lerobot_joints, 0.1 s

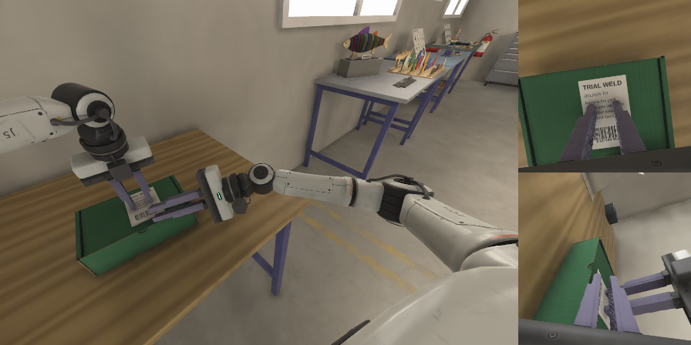R joints 52 41 -67 95 131 -29 -138, 520 32 100, 23 95 -19, 42 8 90, 13. L joints 101 11 -102 64 -83 82 -119, 592 69 90, 14 2 -99, 16 -99 0, 28. Torso joints 282. Base. Camera 145 -40 462, 69 -36 -63, -47 -88 0
{"right_j1.pos": 52.5, "right_j2.pos": 40.5, "right_j3.pos": -66.9, "right_j4.pos": 95.1, "right_j5.pos": 130.7, "right_j6.pos": -29.2, "right_j7.pos": -138.1, "right_grip.pos": 10, "left_j1.pos": 101.1, "left_j2.pos": 11.4, "left_j3.pos": -102.2, "left_j4.pos": 63.9, "left_j5.pos": -82.9, "left_j6.pos": 82.0, "left_j7.pos": -119.0, "left_grip.pos": 22, "t1.pos": 281.7, "forward.pos": 0.0, "left.pos": 0.0, "turn_left.pos": 0.0}

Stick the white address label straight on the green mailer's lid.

{"right_j1.pos": 65.9, "right_j2.pos": 47.0, "right_j3.pos": -75.4, "right_j4.pos": 103.3, "right_j5.pos": 114.8, "right_j6.pos": -30.6, "right_j7.pos": -112.2, "right_grip.pos": 10, "left_j1.pos": 101.2, "left_j2.pos": 9.6, "left_j3.pos": -101.8, "left_j4.pos": 58.2, "left_j5.pos": -82.3, "left_j6.pos": 83.1, "left_j7.pos": -122.7, "left_grip.pos": 22, "t1.pos": 281.5, "forward.pos": 0.0, "left.pos": 0.0, "turn_left.pos": 0.0}
